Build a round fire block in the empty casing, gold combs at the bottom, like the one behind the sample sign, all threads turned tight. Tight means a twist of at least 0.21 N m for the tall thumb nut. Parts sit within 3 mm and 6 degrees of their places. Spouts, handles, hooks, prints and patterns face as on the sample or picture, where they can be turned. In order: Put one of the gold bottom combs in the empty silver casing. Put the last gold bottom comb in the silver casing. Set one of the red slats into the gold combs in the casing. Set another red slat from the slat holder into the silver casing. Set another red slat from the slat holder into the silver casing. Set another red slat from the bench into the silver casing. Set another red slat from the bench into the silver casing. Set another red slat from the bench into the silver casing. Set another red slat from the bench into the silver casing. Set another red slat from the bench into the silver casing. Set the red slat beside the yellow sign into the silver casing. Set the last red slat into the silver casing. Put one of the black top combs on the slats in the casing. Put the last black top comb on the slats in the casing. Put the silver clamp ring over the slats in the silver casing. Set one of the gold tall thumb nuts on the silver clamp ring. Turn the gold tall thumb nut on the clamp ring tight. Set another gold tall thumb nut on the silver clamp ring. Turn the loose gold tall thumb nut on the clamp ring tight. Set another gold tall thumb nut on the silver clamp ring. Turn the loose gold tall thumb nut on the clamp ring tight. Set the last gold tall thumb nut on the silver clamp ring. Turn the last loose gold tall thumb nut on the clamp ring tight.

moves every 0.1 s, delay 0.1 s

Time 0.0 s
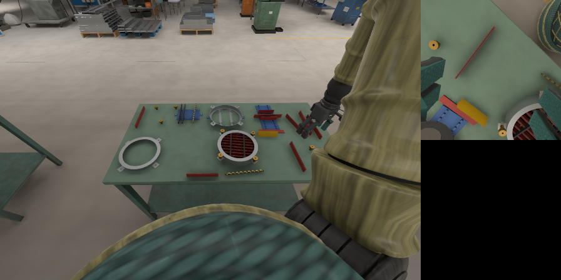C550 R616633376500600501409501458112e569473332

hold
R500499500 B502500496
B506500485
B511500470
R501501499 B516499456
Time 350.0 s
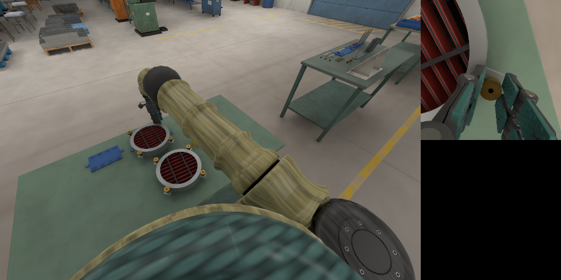C550 R408679444500600500525500597025e462565353

R500500500501534499510
R500500500500519499500
R500500500500506500500
R500500500
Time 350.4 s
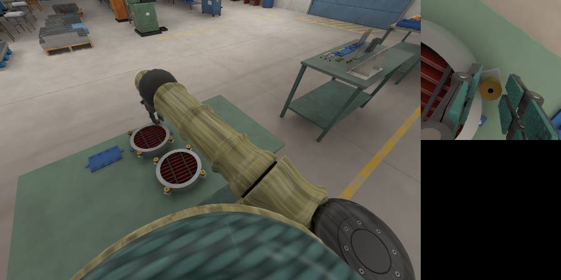C550 R408679444501600499562500578035e461566351

R500499499500498500500
R500499499500486500500
R500500500500472500500
R500500500500460500500
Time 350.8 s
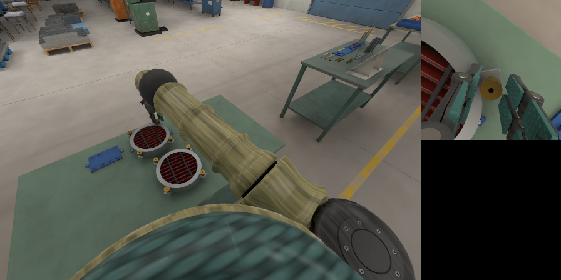C550 R408678444500600500551500586035e462566352

R500500500500451500500
R500499500500447500500
R500499500500446501500
R500499500500446501500
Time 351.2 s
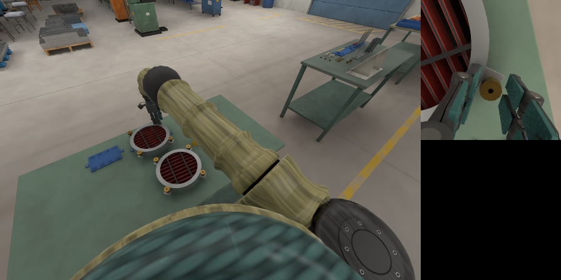C550 R408679444501600501479500598035e465564355

R500500500500447500500
R500500500499447500500
R500500499499446500500
R501500500500446500500
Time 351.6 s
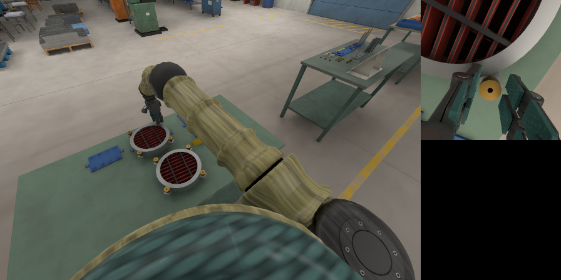C550 R408679444500600500420500560035e468563357

R500499500500447500500
R500499499500446500500
R500500499500447500500
R500500500499446500500
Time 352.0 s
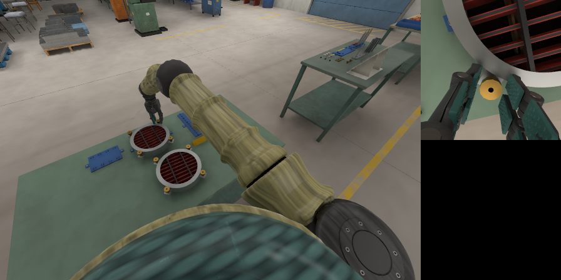C550 R408678444500600501404500473035e474563361

R500500500499446501500
R500500500500447501500
R500499500500446500500
R500499499500446500500
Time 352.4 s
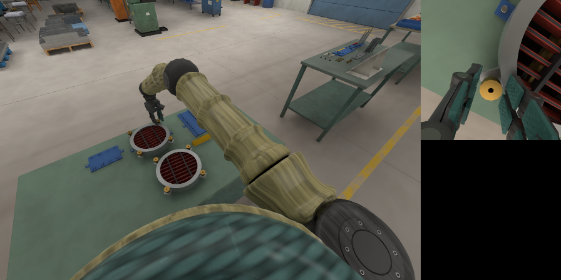C550 R408679444499600500445500417035e477564364

R499500499500447500500
R500501500500446500500e513506508
R500500500499447500500
R501500500499447500500
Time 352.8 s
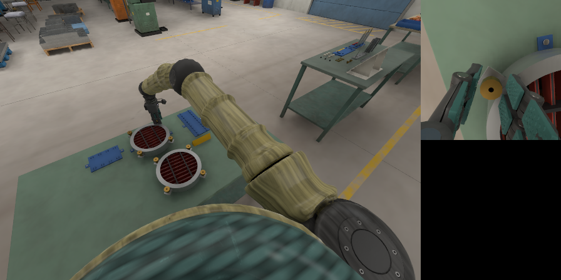C550 R408678444500600500524500403035e482565367

R500499500500446501500
R499499499500446501500
R500500500500447500500
R500501500500446500500
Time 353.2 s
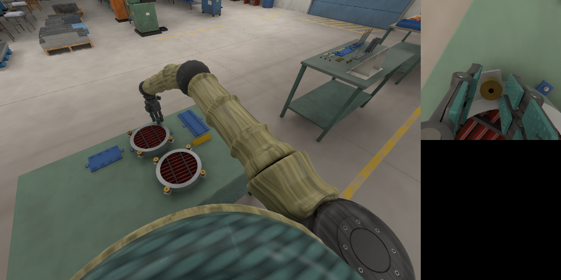C550 R408678444500600500587500451035e486567369

R500500500499448500500
R500500499499456500500
R500500500500466500500
R500499500500481500500
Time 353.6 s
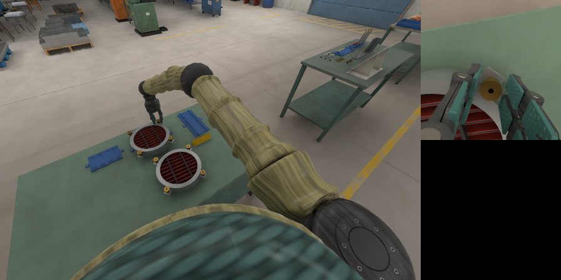C550 R408679444501600499595500530035e488570371

R500499500500494500500
hold
R500500499500500500465
hold
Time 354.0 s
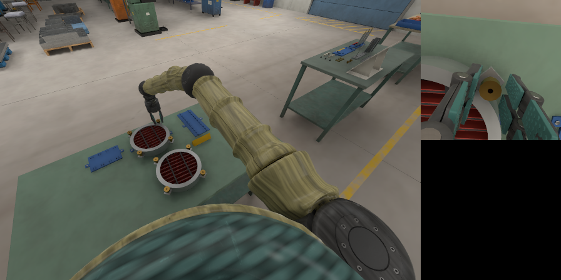C550 R408678444501600500591500541035e489570371

hold
R500499500
hold
hold
hold
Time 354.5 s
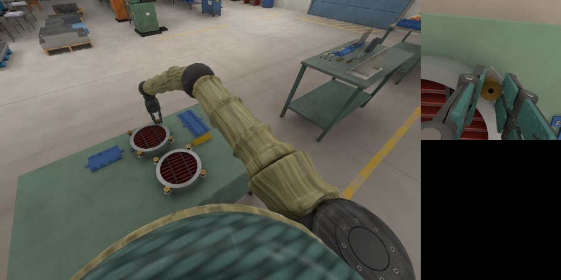C550 R408678444501600500591500541024e489570371

hold
R500498500
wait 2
R500498500500513500500
R500498500500528500500
R500498500500539500500
R500498500501547500500
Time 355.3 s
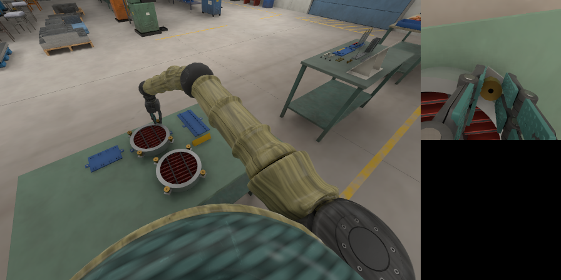C550 R408678444500600499600500505024e487569370

R500498500501550500500
R500498500501551500500e494495498
R500498500501551499500
R500498500500552499500
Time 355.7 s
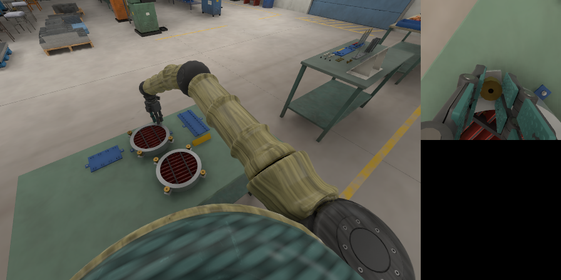C550 R408678444500600499581500441024e486567369

R500498500500551499500
R500498500500551499500
R500498500500551499500
R500498500500551499500
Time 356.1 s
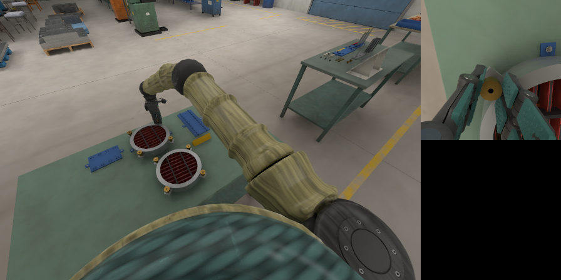C550 R408679444499600499516500401024e482565367

R500498500500551499500
R500498500500552499500
R500498500500551499500
R500498500500551499500
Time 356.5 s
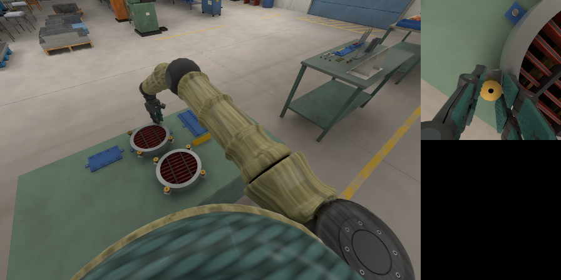C550 R408679444499600500434499425024e477563363

R500498500500551499500
R500498500500551499500
R500498500501552499500
R500498500501552499500
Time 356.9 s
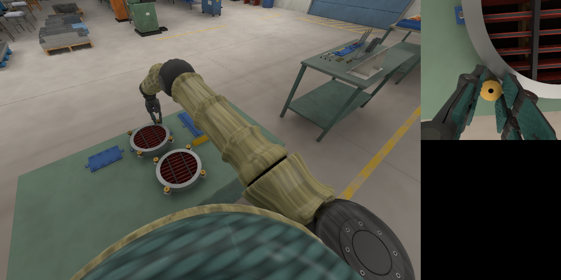C550 R408679444499600500401499483024e474563361

R500498500500551499500
R500498500500551499500
R500498500500551499500
R500498500500550498500
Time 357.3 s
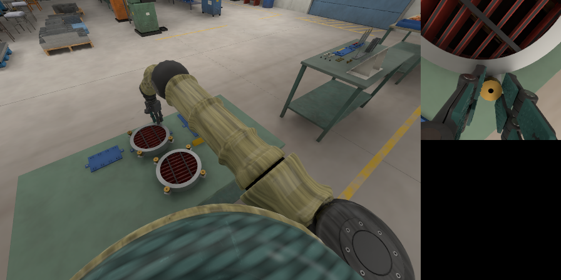C550 R408679444499600500419499558024e469563358

R500498500500543498500
R500498500500535499500
R500498500500527499500
R500498500500522499500
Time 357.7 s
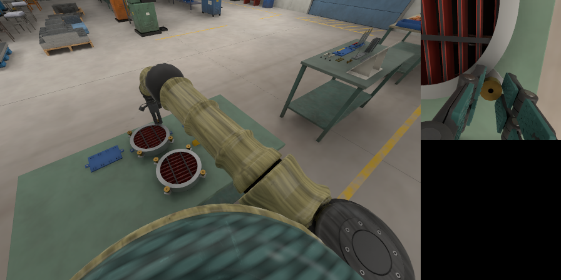C550 R408679444500600500471500596024e465564355

R500498500500517499500
R500498500500514500500
R500498500500513500500
R500498500500512500500
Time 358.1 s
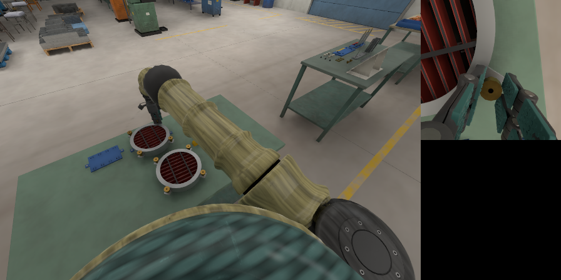C550 R408679444500600500494500600024e464564354

R500498500500512500500
R500498500500512500500
R500498500500512499500
R500498500500512499500
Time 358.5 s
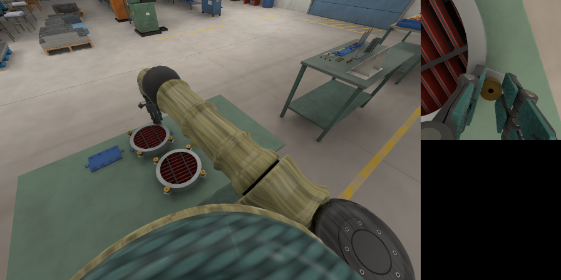C550 R408679444500600500513500599024e463565353

R500498500500509500500
R500498500500506500500
R500499500500499500500
hold
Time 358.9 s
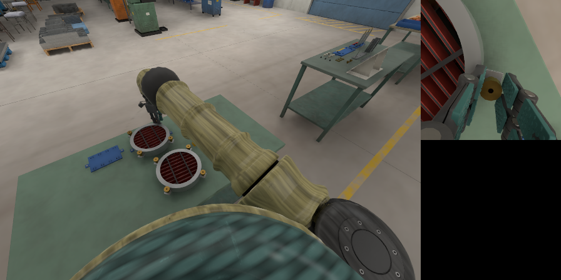C550 R408679444500600500520500598024e463565353

hold
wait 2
R500499500500501500500
R500499500500503500500
hold
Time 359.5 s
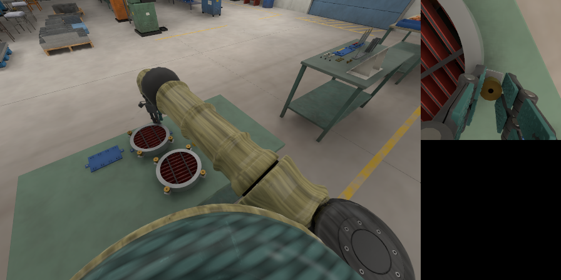C550 R408679444500600500520500598024e463565353

R500499500500502500500
hold
hold
R500499500500501500511
hold
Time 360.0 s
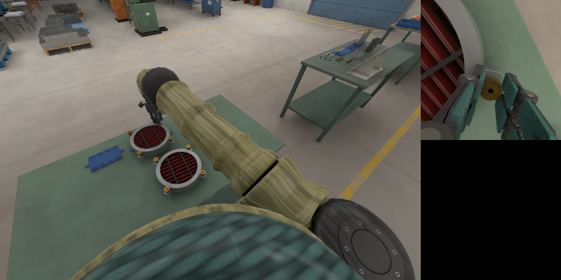C550 R408679444500600500522500598027e463566353

R500500499
R500501499500501500500
R500496499
R500489499500499500500
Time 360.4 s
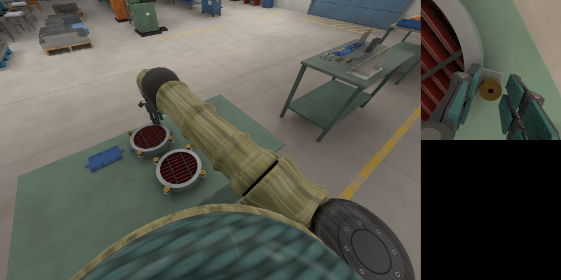C550 R408678444500600500523500597035e463565352

R500479500500494500515
R501468500500486500500e509473503
R500459500500480500500e511467503
R500453500500477500500
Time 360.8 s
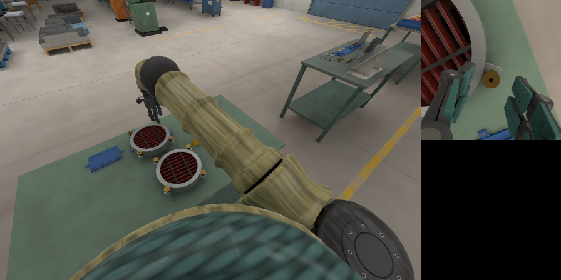C550 R408665444500600500504500600050e465554353

R500458499500479500500
R500469499499485500500
R500483500499491500500
R500494501
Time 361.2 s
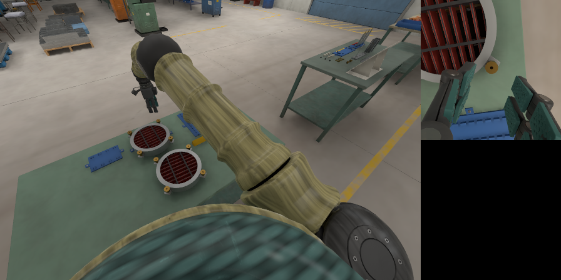C550 R408652444500600500481500598050e467545352

hold
hold
hold
hold
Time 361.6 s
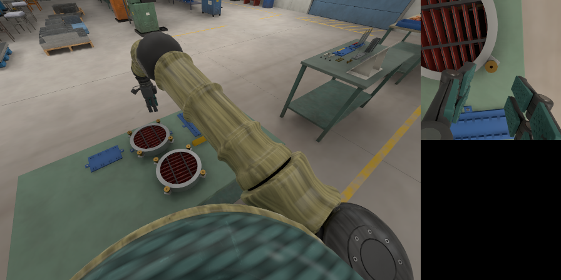C550 R408651444500600500479500598050e467544352

hold
hold
hold
hold
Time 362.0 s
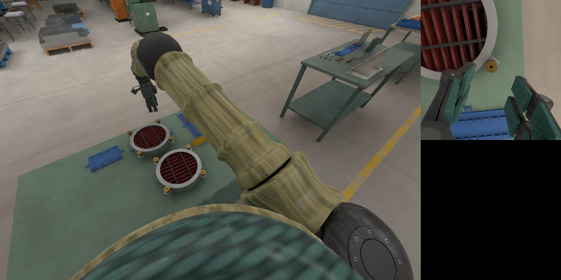C550 R408651444500600500479500598050e467544352

hold
hold
hold
hold
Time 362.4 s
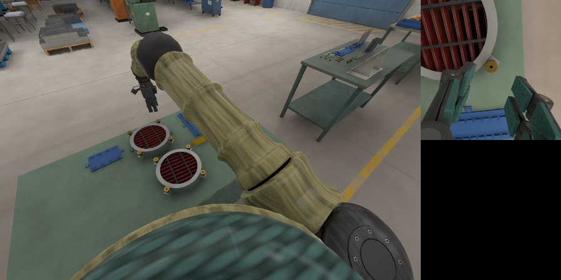C550 R408651444500600500479500598050e467544352

done
